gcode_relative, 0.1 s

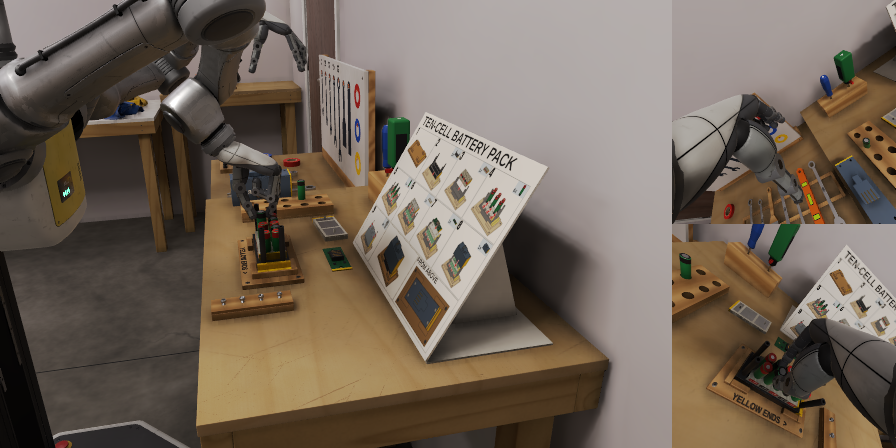R 470 -54 97, 1 -2 -100, 100 0 1, 5, tips 16 36 134, 18 64 135, 7 48 68, -11 46 60. L 560 368 326, 0 0 -100, -100 0 0, 104, tips 9 10 133, 25 -112 135, 6 -113 135, -11 -113 131. Base. Camera 419 -1038 448, 18 91 -36, 98 -21 -2

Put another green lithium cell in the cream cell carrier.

T1 G91 G1 X0.0 Y0.0 Z0.0 A0.0 B0.0 C0.0 S0.0
T1 M100 (thumb) -0.5 -6.0 2.0
T1 M100 (index) -1.0 5.3 2.1
